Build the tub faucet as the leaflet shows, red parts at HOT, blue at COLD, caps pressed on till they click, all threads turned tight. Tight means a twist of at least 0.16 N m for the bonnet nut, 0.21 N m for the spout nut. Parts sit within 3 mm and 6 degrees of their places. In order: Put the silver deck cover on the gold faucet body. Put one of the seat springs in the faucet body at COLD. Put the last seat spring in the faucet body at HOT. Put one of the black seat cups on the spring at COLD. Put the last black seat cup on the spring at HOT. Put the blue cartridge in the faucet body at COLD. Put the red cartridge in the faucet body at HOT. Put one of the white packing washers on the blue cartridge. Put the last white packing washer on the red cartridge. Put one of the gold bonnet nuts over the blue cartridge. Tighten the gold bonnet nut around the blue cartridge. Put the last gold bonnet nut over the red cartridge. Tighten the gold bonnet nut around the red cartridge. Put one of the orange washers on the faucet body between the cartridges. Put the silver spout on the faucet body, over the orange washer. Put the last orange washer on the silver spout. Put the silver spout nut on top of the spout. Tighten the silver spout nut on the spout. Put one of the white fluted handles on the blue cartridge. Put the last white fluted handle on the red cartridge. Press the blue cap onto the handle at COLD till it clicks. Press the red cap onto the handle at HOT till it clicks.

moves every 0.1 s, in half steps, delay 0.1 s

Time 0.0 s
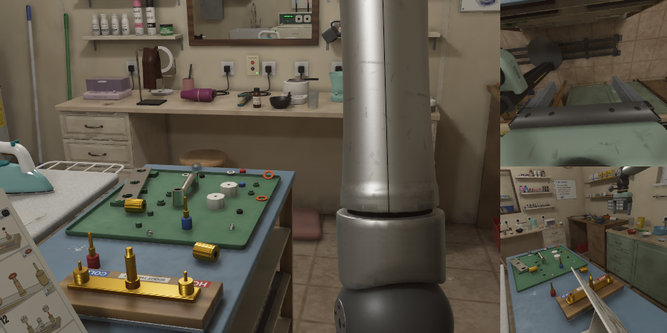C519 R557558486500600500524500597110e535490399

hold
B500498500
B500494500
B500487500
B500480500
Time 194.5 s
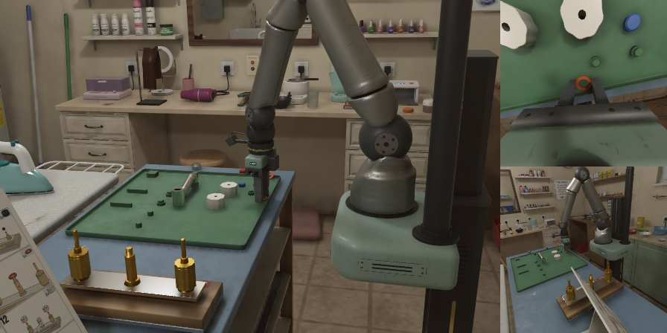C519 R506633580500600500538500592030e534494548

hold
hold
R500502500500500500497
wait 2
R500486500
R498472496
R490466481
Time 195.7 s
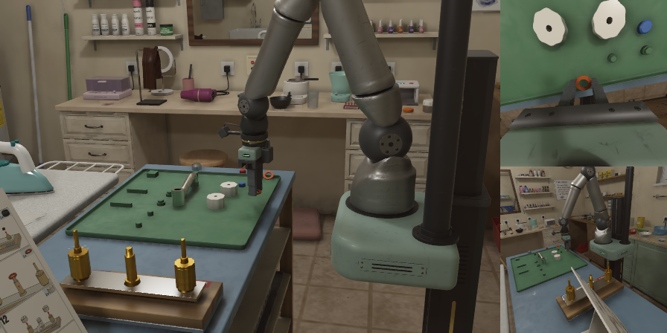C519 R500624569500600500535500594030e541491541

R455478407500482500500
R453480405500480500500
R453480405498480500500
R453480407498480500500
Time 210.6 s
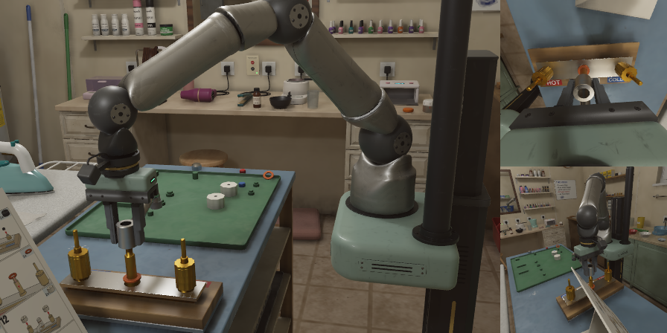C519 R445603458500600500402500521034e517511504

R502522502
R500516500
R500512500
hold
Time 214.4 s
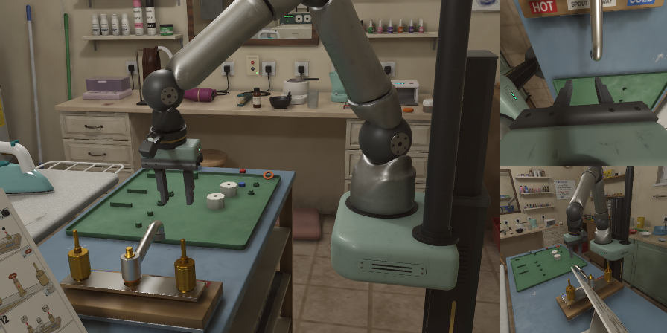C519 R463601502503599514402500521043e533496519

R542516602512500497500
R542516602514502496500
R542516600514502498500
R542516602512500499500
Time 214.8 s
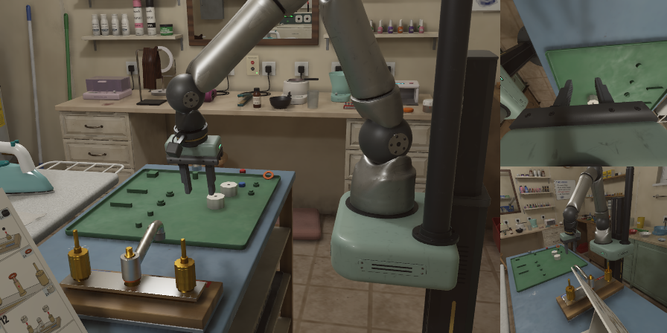C519 R472605524505597523402500522043e539492525

R542516602512500497500
R542514602512500497500
R542514600514500496500
R542516600514500496500
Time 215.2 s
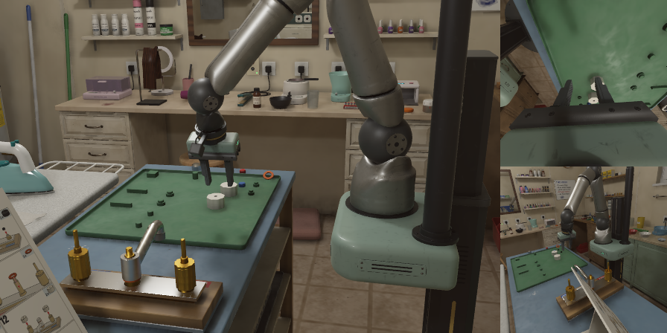C519 R482608547507595531402500522043e543490530

R542516600512500497500
R542516602512500499500
R542514602514502498500
R542514602514502496500e489502509
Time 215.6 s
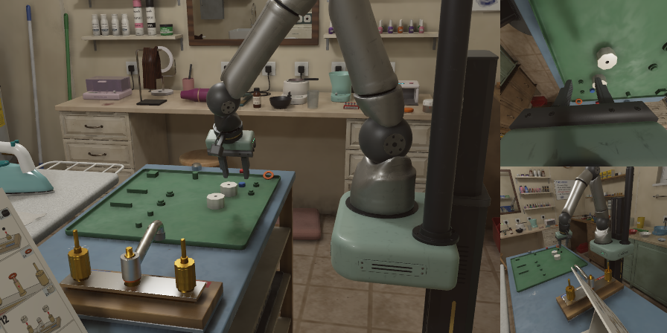C519 R491612569509591539402500522043e544490534

R542516602512500497500
R542516602512500497500
R540514602512500499500
R540516600512500499500
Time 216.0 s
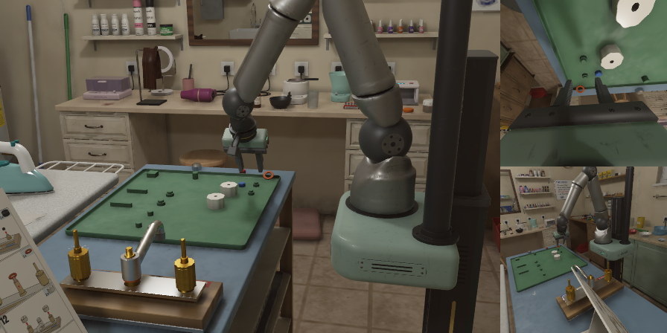C519 R500615592511587547403500522043e541491537

R539516594510500499500
R534518587508500499500
R529518571
R518516550
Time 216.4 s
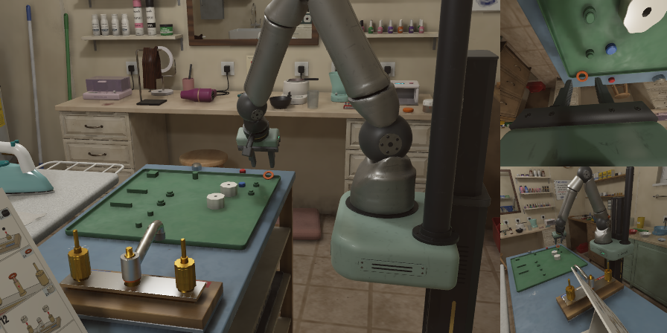C519 R508619612512584552403500522043e534494542

R512512531502500500500
R506512517
R503508508
hold
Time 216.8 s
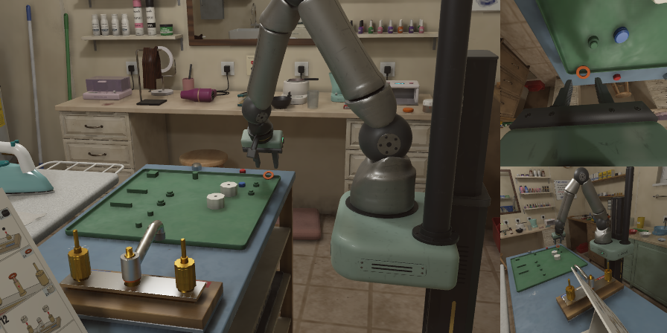C519 R511622618512584553403500522043e529496545

hold
hold
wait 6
R500516504496502500500
R501530508494502501500
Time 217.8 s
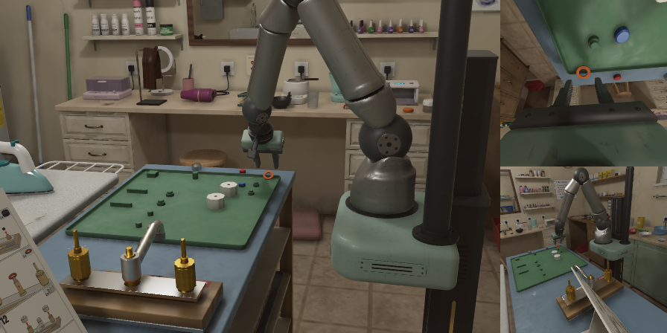C519 R511622618512584553403500522043e529497545

R501532512494502501500
R503528510
R501520508
R498514504500500502497
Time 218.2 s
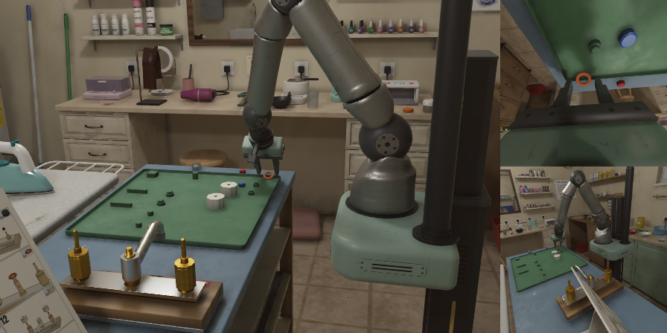C519 R511629620513586550403500524043e523500549

R500508502
R502506502500500500497
hold
hold
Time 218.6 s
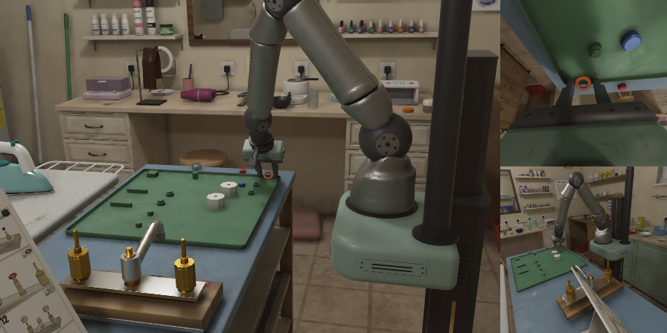C519 R511631621512586550403500524037e521502549

hold
R502502500500500500497
hold
R502502500500500498497
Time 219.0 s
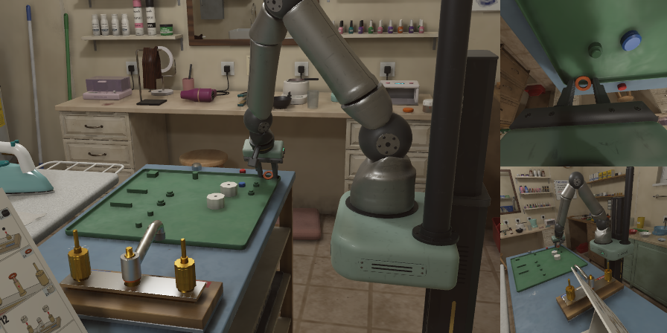C519 R511631621512586550403499524033e520502548

hold
R500502502500500500497
hold
hold
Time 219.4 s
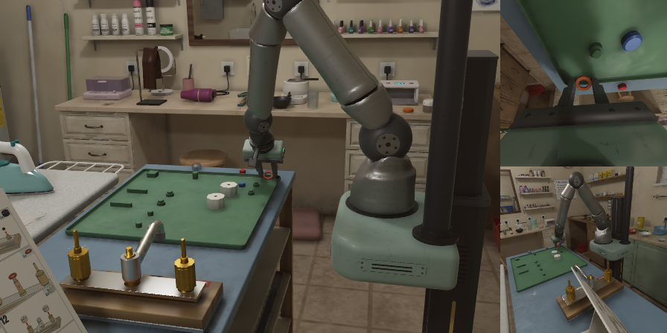C519 R511631621512586550403500524032e520502548

hold
R500486500
R500470496
R491464479
R481468456498500500500
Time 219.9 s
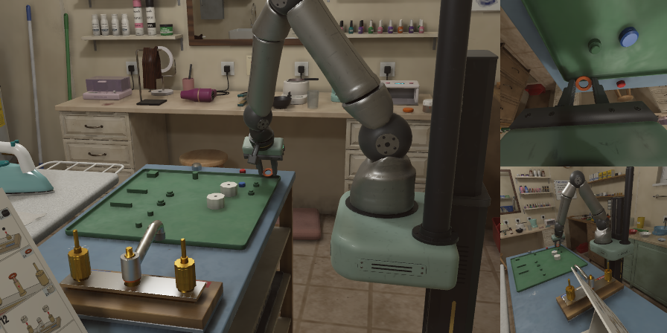C519 R511627620512586550403500524031e524500549

R472472431496500500500
R466474413496500500500
R458476402494500501500
R458478398490498501500
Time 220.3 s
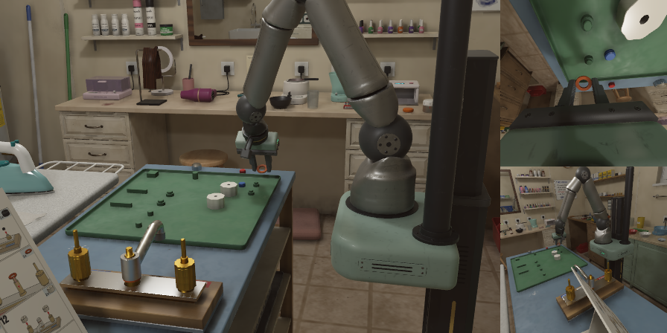C519 R506621606511587548403500523031e534494544

R458480398488498501500
R458480398488498503500
R456482396488498503500
R458480396488500501500
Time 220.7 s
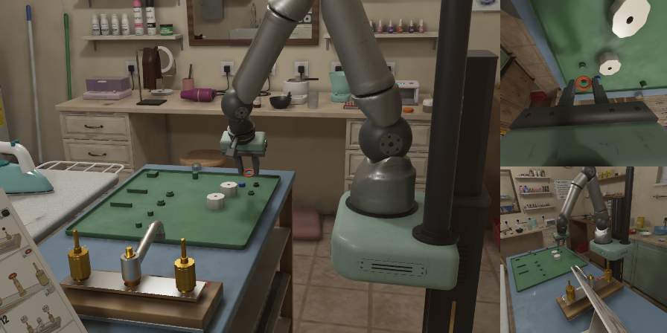C519 R496616584509590542402500522031e541491539

R456480398488500501500
R456480398488498503500
R458480396488498503500
R458480396488498501500
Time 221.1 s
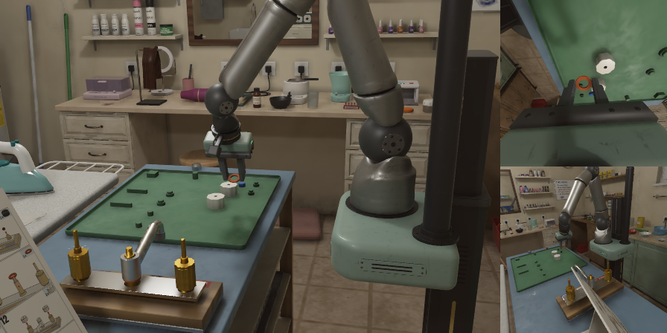C519 R487612561507594535402500521031e543490535

R456480398488498501500
R456480398488498501500
R458480396488498503500e487506475
R458480396488498503500e485508474
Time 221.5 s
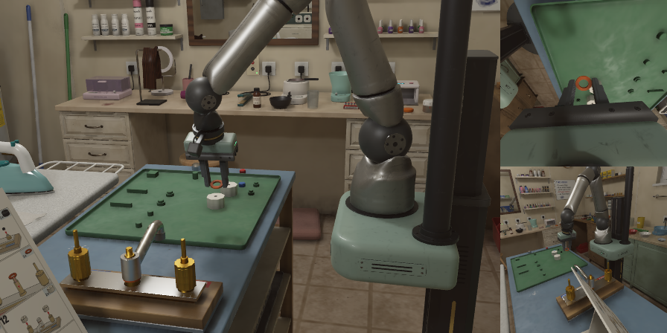C519 R478607539506596527402500520031e542490531

R458480398488498501500e481510476
R458480400488498501500
R458480398488498503500
R458480396488498503500
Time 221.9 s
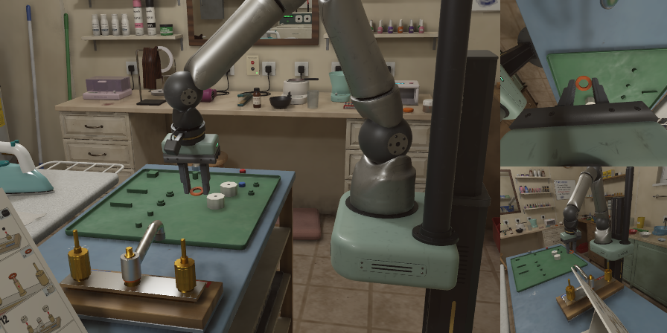C519 R469602516504598519402500518031e538493525

R458480398488500501500
R458478398488500501500
R458478396488498503500
R458480396488498503500
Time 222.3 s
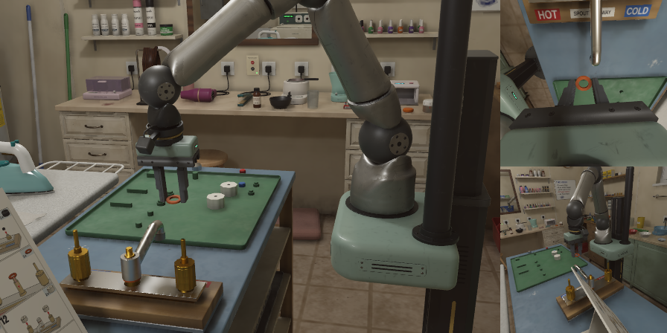C519 R459598493502599510402500518031e531497520

R458484398488498501500
R458492400490498501500
R463508410492498503500
R469524425
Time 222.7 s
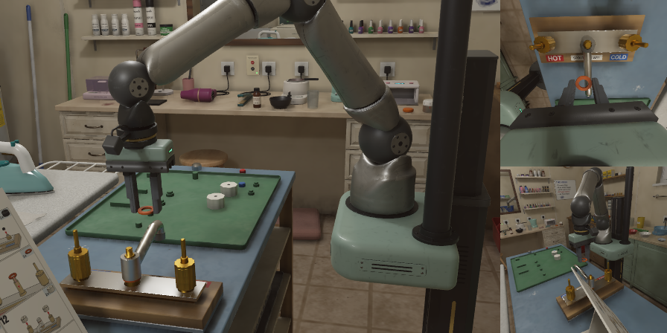C519 R450594471501600502401501516031e523504512

R478534452
R489536475498500500500
R497526492
R498516498
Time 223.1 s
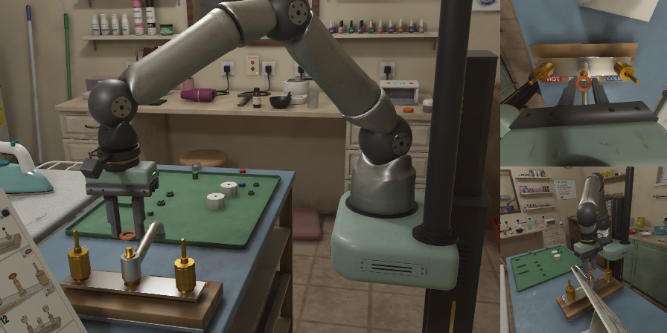C519 R446601459500600501401500516031e516511506

R500508500
R500504500
hold
hold
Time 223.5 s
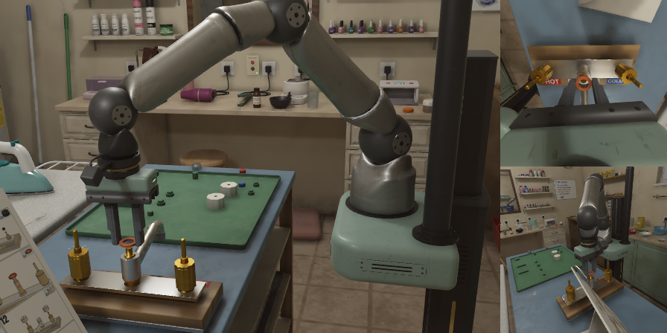C519 R445603459500600500401500516031e515512506

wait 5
R500510500
R500520500
R500524498
R500520498
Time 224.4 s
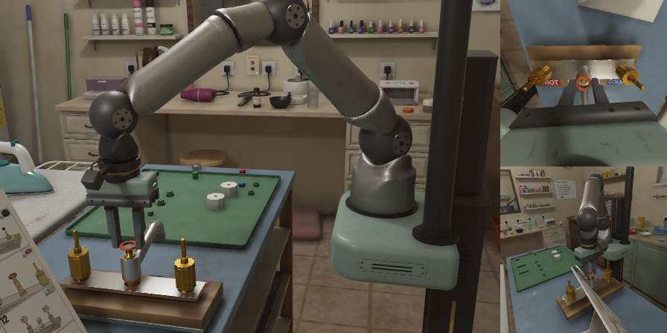C519 R445605459500600500401500516031e515512505

R500514500
R500510500
R500506500
R500502500
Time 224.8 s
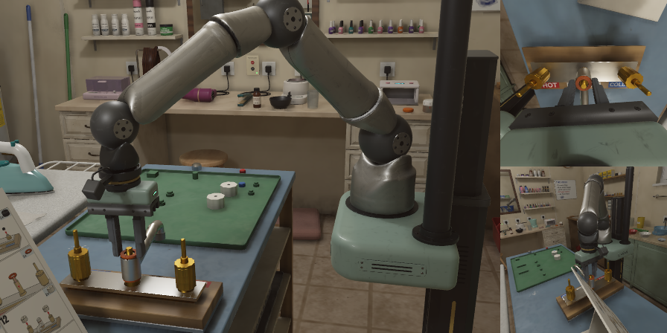C519 R445608458500600500401500516031e514513505

hold
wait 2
R500500500500500500509
hold
hold
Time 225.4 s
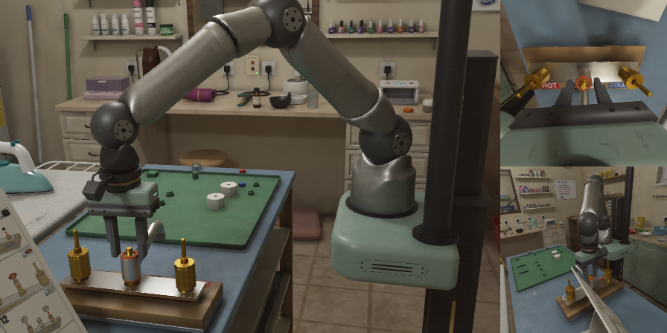C519 R445609458500600500401500516041e514513505

hold
R500490500
R500472500
R501452506
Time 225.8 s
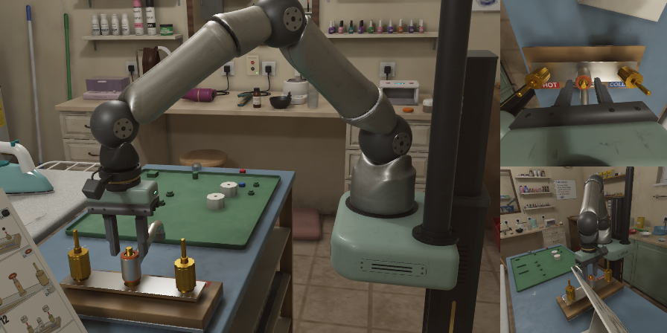C519 R445607458500600500401500516040e514513505

R502440516
R502442538
R504458566e528466533
R505480590
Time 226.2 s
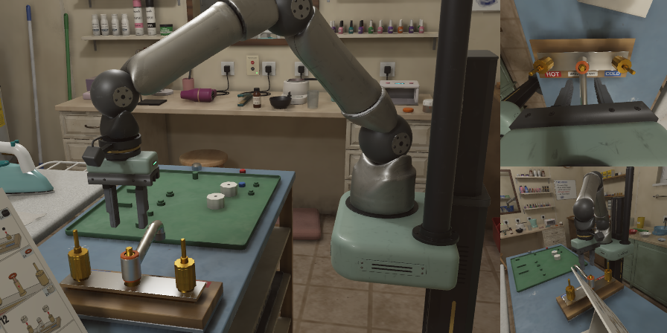C519 R446595464500600500401500516040e518508509

R504498602500502500500
R504510606
R506516604
R506520604
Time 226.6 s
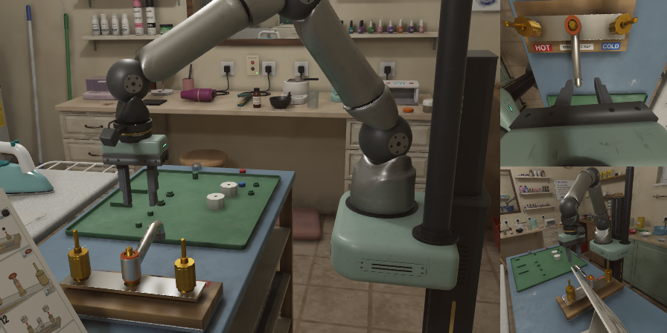C519 R447595487500600500401500517040e523502518

R506520606500502500500
R506518606500502500503
R504516606
R504518606502502500500
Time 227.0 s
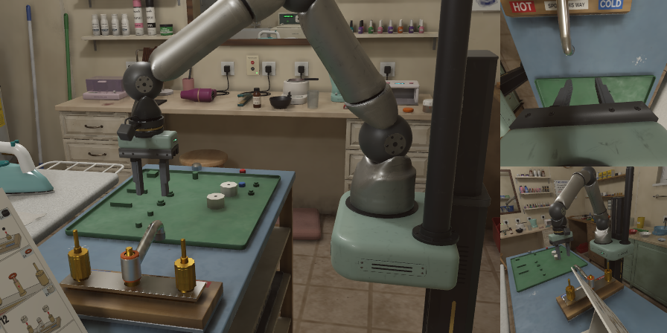C519 R448599510500600499402500517043e526498527

R506520606
R506518604500502500500
R506518606
R504518606
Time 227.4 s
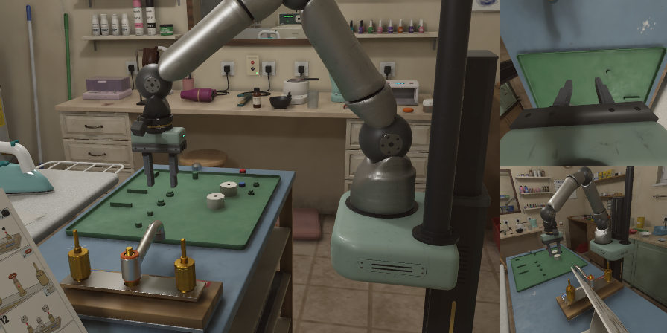C519 R449603533500600500402500519043e526498536

R506520606e491506529
R506518606500502500500
R504518604
R504518606502502500500
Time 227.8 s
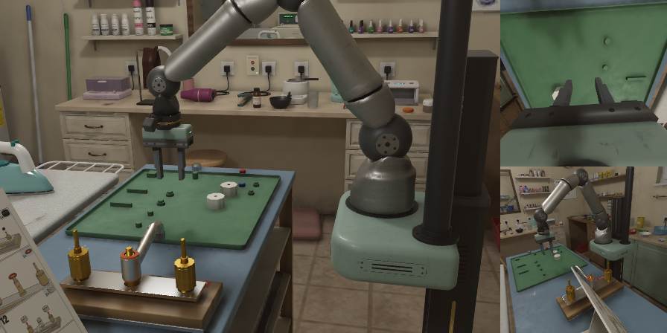C519 R450608557500600499402500520043e525499543

R506520606502502500500
R506518606
R504518606500502500500
R506518604
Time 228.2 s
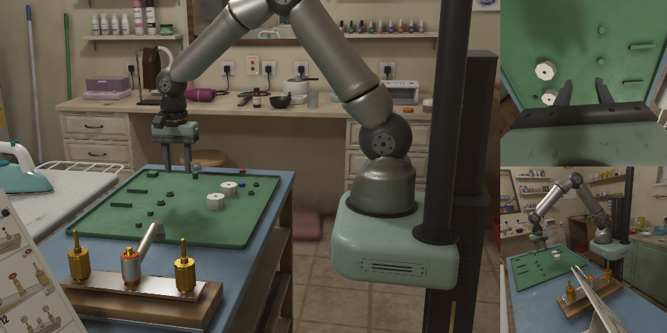C519 R451612580500600500402500521043e522502553

R506520604
R506520606
R504518606500502500500
R504518606
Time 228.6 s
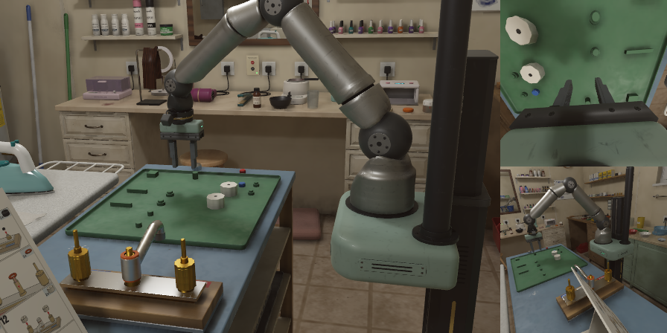C519 R453616603500600500402500521043e519508564

R506520606
R506520604502502502500
R506518604e488544550
R504516600
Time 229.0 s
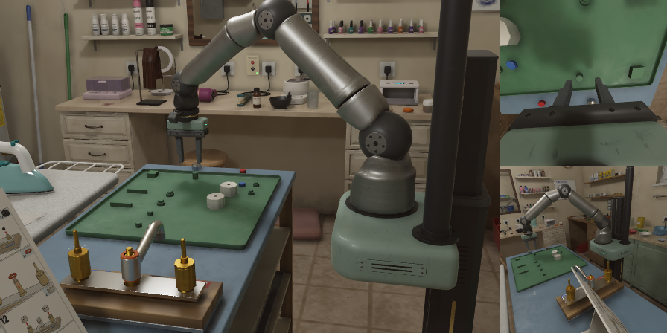C519 R454620626500600500403500523043e517516577

R505516592
R505514576
R502510554
R500506534
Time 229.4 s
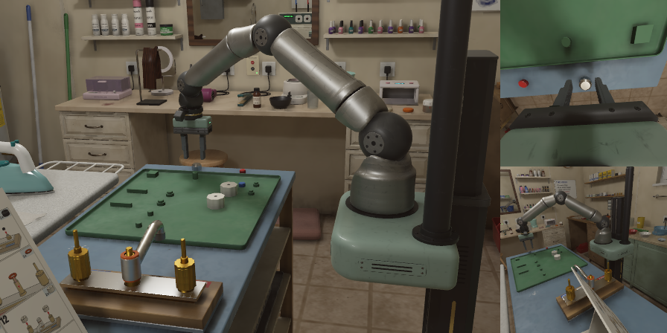C519 R455623645500600500403500523043e515526588

R500504520
R501502510
R500500504
R500500502
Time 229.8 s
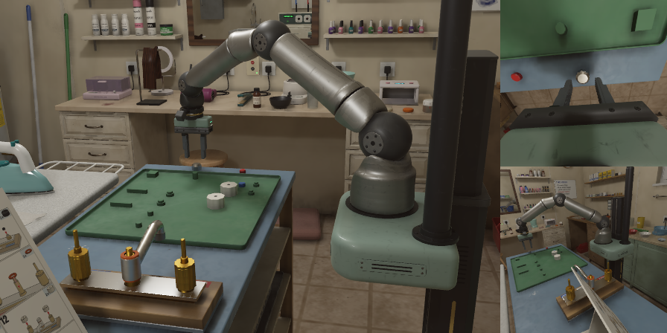C519 R455624649500600500403500523043e515530591

hold
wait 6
R502516498
R504530498
R502534498
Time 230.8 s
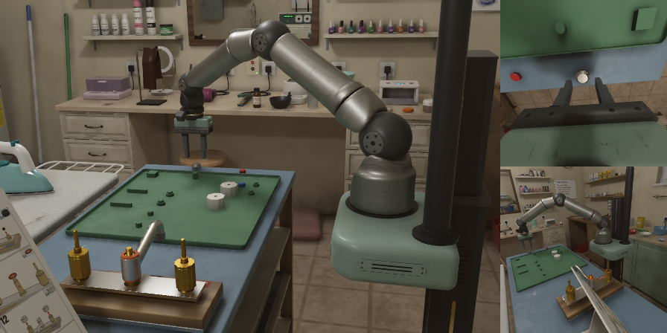C519 R455625649500600500403500523043e514530591

R500530500
R500522500
R500514500
R500508500
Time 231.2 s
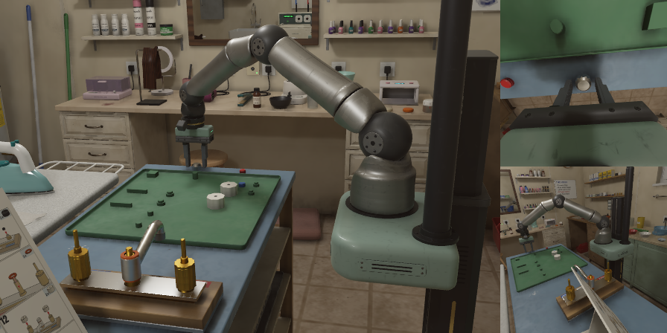C519 R455632649500600500403500523043e513533592

R500506500
hold
hold
R500500500500500500478
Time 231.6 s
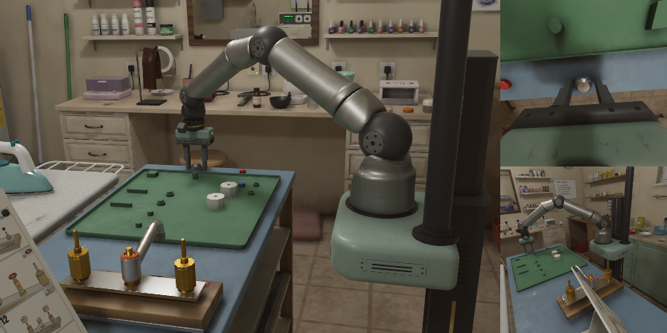C519 R455633649500600500403500523043e513533592

hold
hold
hold
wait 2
R500480500
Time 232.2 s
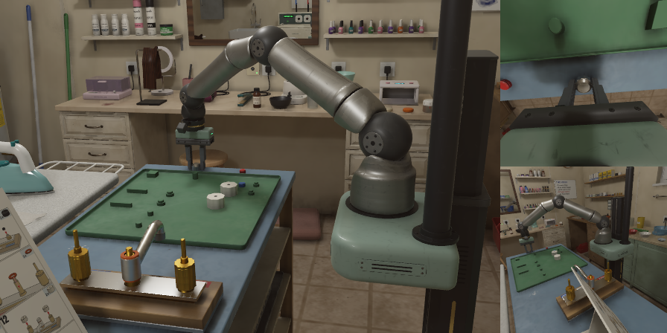C519 R455633649500600500403500523031e513533592

R499460494
R499450472
R496450446
R495458420
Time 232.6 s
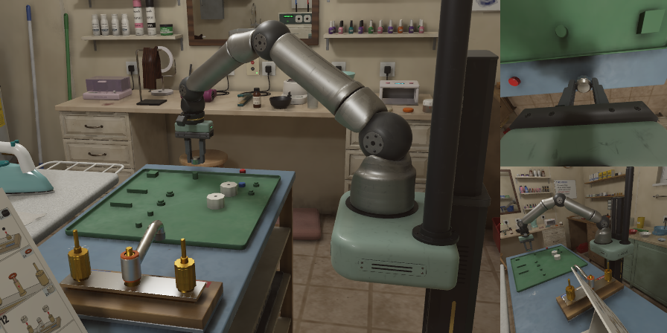C519 R455626646500600500403500523031e515529590

R495468402
R495476392e506446435
R495480390498498498500e504454435
R493482390
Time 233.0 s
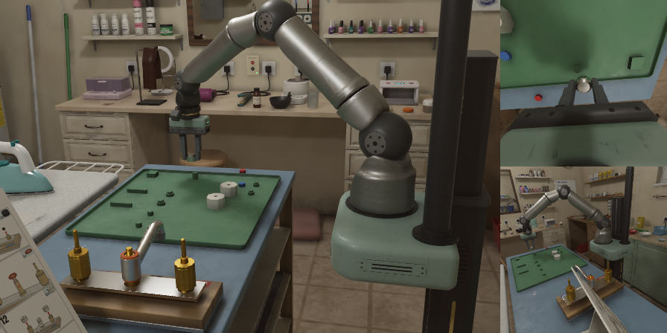C519 R454619626500600501403499523031e517516577

R493484390
R493484390500498500500
R493484390
R493484392
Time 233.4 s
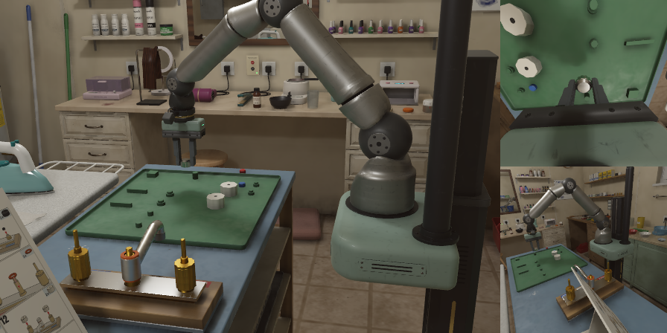C519 R453615602500600500402500522031e519507564

R495484390
R495484390500498500500
R493484390
R493484390
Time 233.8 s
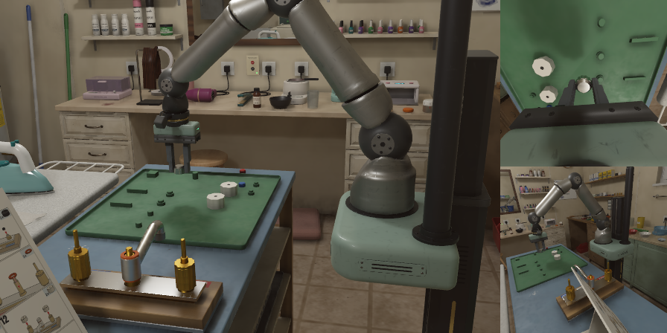C519 R452611574500600501402499520031e523501550

R493484390498498498500
R493484390
R493484392500498500500
R495484390
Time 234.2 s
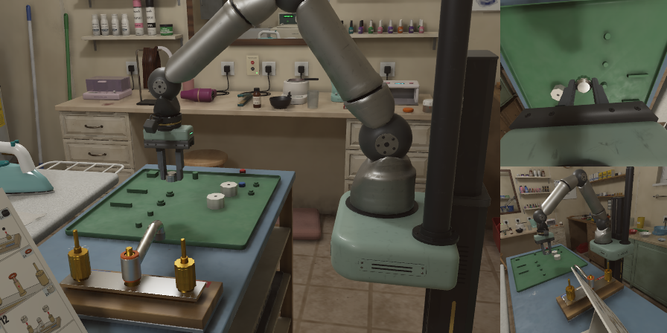C519 R450608553500600500402500520031e525499544

R495484390500498500500
R493484390
R493482390498498500500e499502456
R493484390
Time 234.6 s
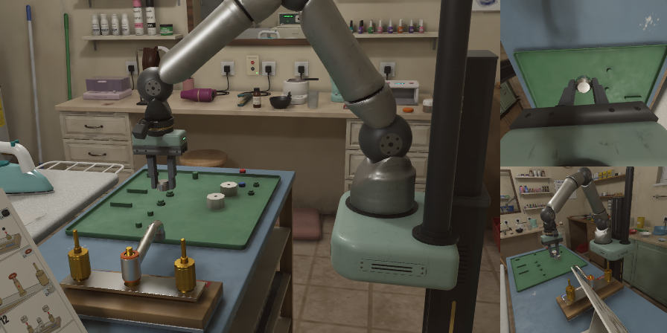C519 R449604529500600500402500518031e526498535

R493484390500498500500
R493484392
R493484390
R495486390
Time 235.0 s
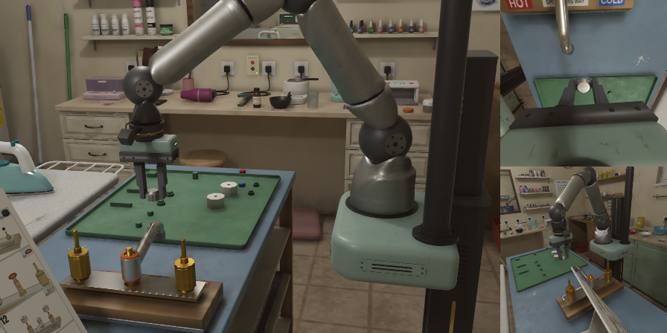C519 R448601505500600500401500517031e525499526

R495484390500498500500
R493486390
R493488392498498500500
R494496398
